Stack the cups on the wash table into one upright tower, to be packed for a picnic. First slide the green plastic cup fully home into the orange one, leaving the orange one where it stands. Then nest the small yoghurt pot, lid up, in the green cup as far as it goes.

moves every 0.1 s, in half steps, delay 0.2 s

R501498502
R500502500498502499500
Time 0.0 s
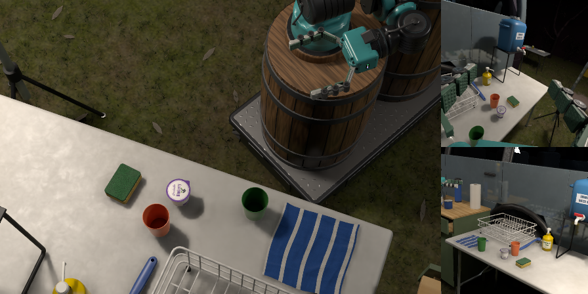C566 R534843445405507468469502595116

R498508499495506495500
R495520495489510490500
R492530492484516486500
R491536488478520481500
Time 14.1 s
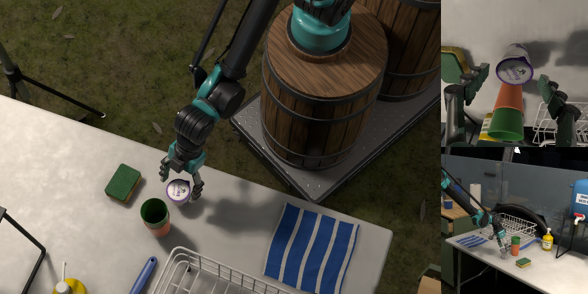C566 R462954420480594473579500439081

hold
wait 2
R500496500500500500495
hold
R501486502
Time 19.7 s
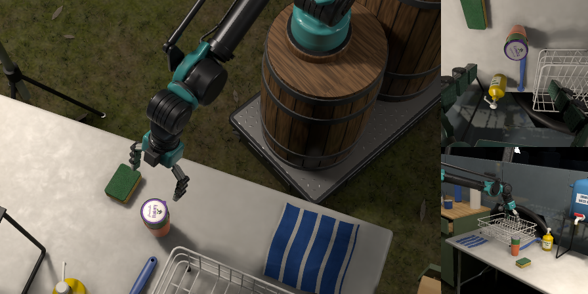C566 R453905405480594473580500439116

hold
hold
hold
hold
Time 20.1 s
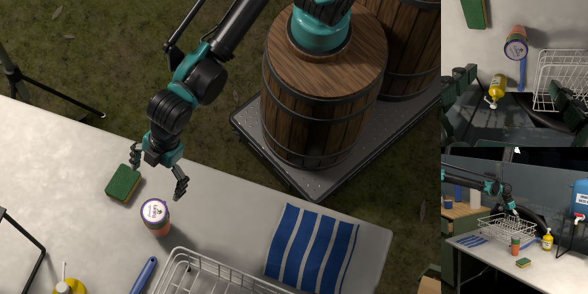C566 R453905405480594473580500439116

done
